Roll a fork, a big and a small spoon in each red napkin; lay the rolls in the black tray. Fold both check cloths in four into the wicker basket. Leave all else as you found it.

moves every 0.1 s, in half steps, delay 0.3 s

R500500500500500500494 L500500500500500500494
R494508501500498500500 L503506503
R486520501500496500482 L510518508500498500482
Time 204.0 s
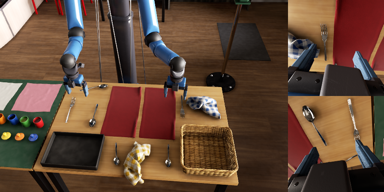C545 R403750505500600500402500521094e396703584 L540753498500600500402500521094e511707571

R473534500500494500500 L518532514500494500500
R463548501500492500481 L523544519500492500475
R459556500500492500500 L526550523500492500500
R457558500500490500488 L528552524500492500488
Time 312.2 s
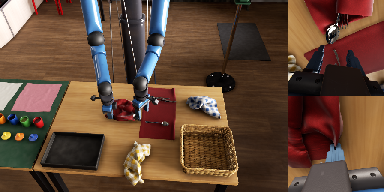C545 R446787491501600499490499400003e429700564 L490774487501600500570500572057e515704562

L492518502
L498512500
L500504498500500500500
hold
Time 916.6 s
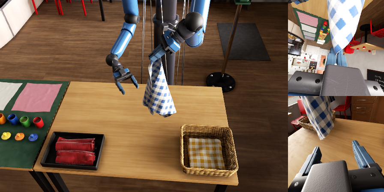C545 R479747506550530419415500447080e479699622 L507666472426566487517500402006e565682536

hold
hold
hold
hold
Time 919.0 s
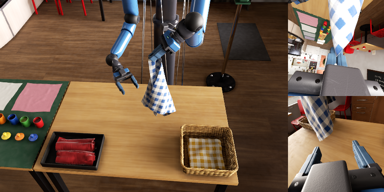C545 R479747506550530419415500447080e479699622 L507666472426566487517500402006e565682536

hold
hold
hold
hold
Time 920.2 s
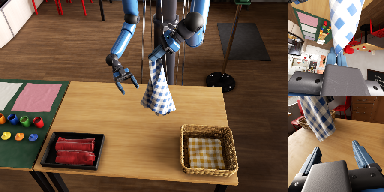C545 R479747506550530419415500447080e479699622 L507666472426566487517500402006e565682536

hold
hold
hold
hold
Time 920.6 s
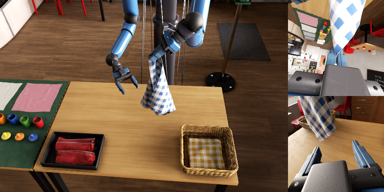C545 R479747506550530419415500447080e479699622 L507666472426566487517500402006e565682536

hold
hold
hold
hold
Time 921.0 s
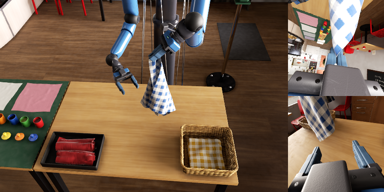C545 R479747506550530419415500447080e479699622 L507666472426566487517500402006e565682536

hold
hold
hold
hold
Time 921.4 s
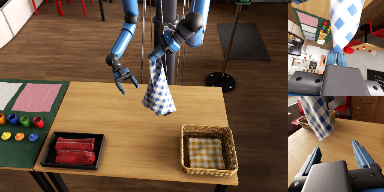C545 R479747506550530419415500447080e479699622 L507666472426566487517500402006e565682536

hold
hold
hold
hold
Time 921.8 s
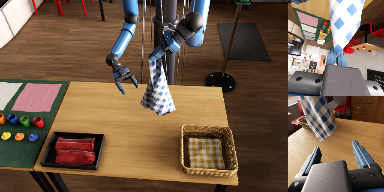C545 R479747506550530419415500447080e479699622 L507666472426566487517500402006e565682536

hold
hold
hold
hold
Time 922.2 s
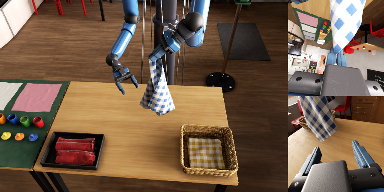C545 R479747506550530419415500447080e479699622 L507666472426566487517500402006e565682536

hold
hold
hold
hold
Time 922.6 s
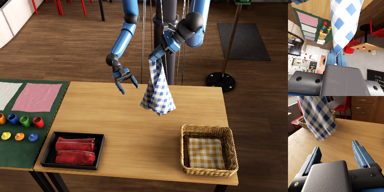C545 R479747506550530419415500447080e479699622 L507666472426566487517500402006e565682536

hold
hold
hold
hold
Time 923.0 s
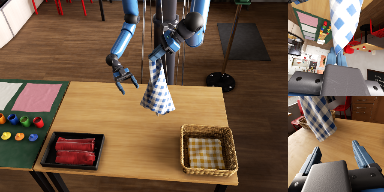C545 R479747506550530419415500447080e479699622 L507666472426566487517500402006e565682536

hold
hold
hold
hold
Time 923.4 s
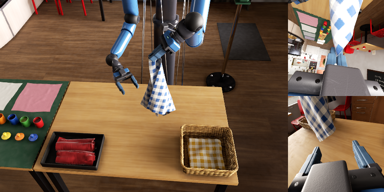C545 R479747506550530419415500447080e479699622 L507666472426566487517500402006e565682536

hold
hold
hold
hold
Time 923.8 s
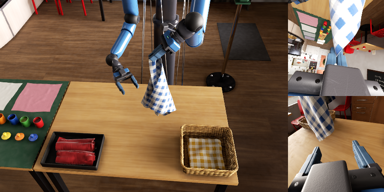C545 R479747506550530419415500447080e479699622 L507666472426566487517500402006e565682536

hold
hold
hold
hold
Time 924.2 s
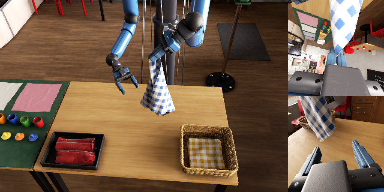C545 R479747506550530419415500447080e479699622 L507666472426566487517500402006e565682536

hold
hold
hold
hold
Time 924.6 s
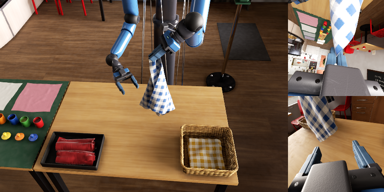C545 R479747506550530419415500447080e479699622 L507666472426566487517500402006e565682536

hold
hold
hold
hold
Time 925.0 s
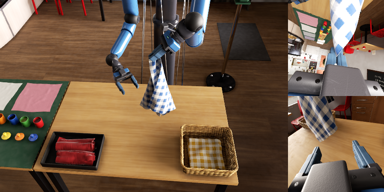C545 R479747506550530419415500447080e479699622 L507666472426566487517500402006e565682536

hold
hold
hold
hold
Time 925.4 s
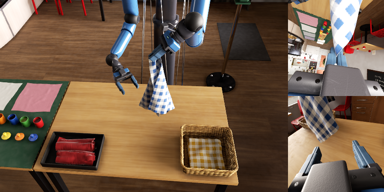C545 R479747506550530419415500447080e479699622 L507666472426566487517500402006e565682536

hold
hold
hold
hold
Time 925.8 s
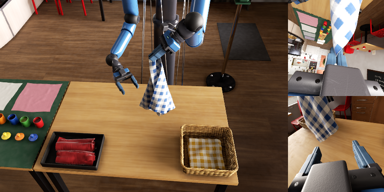C545 R479747506550530419415500447080e479699622 L507666472426566487517500402006e565682536

hold
hold
hold
hold
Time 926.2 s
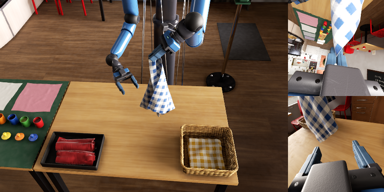C545 R479747506550530419415500447080e479699622 L507666472426566487517500402006e565682536

hold
hold
hold
hold
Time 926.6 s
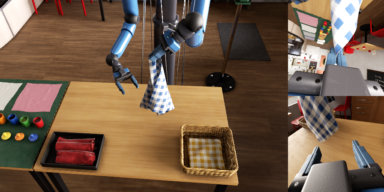C545 R479747506550530419415500447080e479699622 L507666472426566487517500402006e565682536

hold
hold
hold
hold
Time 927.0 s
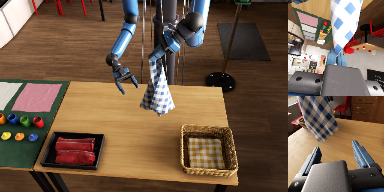C545 R479747506550530419415500447080e479699622 L507666472426566487517500402006e565682536

hold
hold
hold
hold
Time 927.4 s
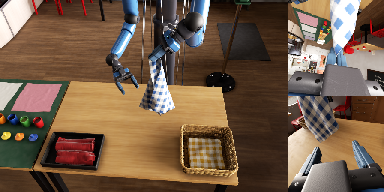C545 R479747506550530419415500447080e479699622 L507666472426566487517500402006e565682536

hold
hold
hold
hold
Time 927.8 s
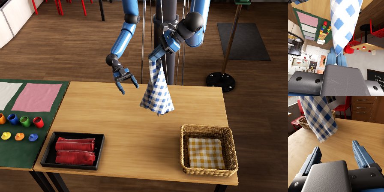C545 R479747506550530419415500447080e479699622 L507666472426566487517500402006e565682536

hold
hold
hold
hold
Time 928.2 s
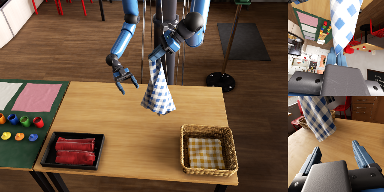C545 R479747506550530419415500447080e479699622 L507666472426566487517500402006e565682536

hold
hold
hold
hold
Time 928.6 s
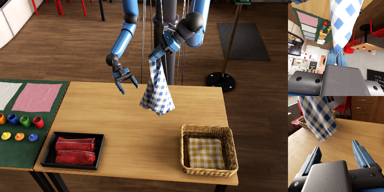C545 R479747506550530419415500447080e479699622 L507666472426566487517500402006e565682536

hold
hold
hold
hold
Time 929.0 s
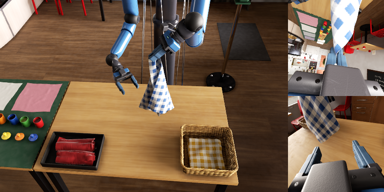C545 R479747506550530419415500447080e479699622 L507666472426566487517500402006e565682536

hold
hold
hold
hold
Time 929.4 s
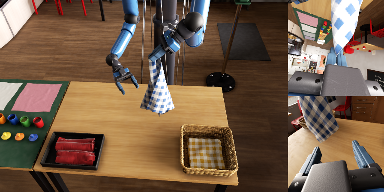C545 R479747506550530419415500447080e479699622 L507666472426566487517500402006e565682536

hold
hold
hold
hold
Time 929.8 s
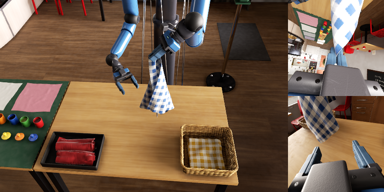C545 R479747506550530419415500447080e479699622 L507666472426566487517500402006e565682536

hold
hold
hold
hold
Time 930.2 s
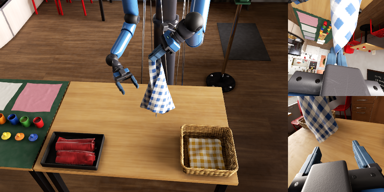C545 R479747506550530419415500447080e479699622 L507666472426566487517500402006e565682536

hold
hold
hold
hold
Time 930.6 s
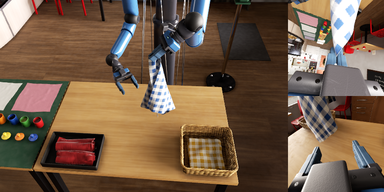C545 R479747506550530419415500447080e479699622 L507666472426566487517500402006e565682536

hold
hold
hold
hold
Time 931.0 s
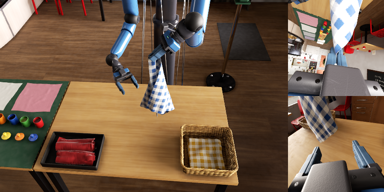C545 R479747506550530419415500447080e479699622 L507666472426566487517500402006e565682536

hold
hold
hold
hold
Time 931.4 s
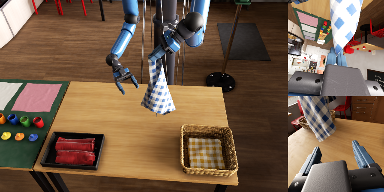C545 R479747506550530419415500447080e479699622 L507666472426566487517500402006e565682536

hold
hold
hold
hold
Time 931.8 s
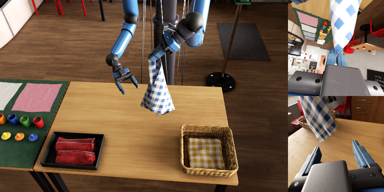C545 R479747506550530419415500447080e479699622 L507666472426566487517500402006e565682536

hold
hold
hold
hold
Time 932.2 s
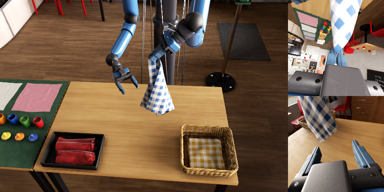C545 R479747506550530419415500447080e479699622 L507666472426566487517500402006e565682536

hold
hold
hold
hold
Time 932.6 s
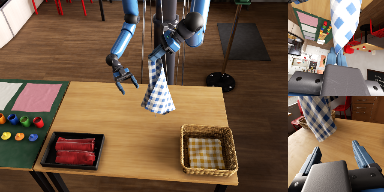C545 R479747506550530419415500447080e479699622 L507666472426566487517500402006e565682536

hold
hold
hold
hold
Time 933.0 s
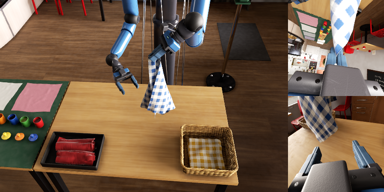C545 R479747506550530419415500447080e479699622 L507666472426566487517500402006e565682536

hold
hold
hold
hold
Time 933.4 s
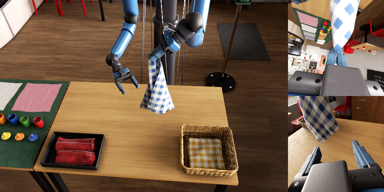C545 R479747506550530419415500447080e479699622 L507666472426566487517500402006e565682536

hold
hold
hold
hold
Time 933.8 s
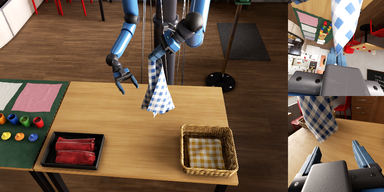C545 R479747506550530419415500447080e479699622 L507666472426566487517500402006e565682536

hold
hold
hold
hold
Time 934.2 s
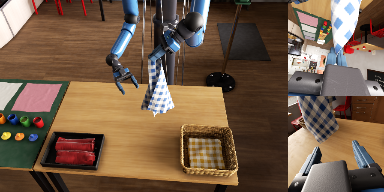C545 R479747506550530419415500447080e479699622 L507666472426566487517500402006e565682536

hold
hold
hold
hold
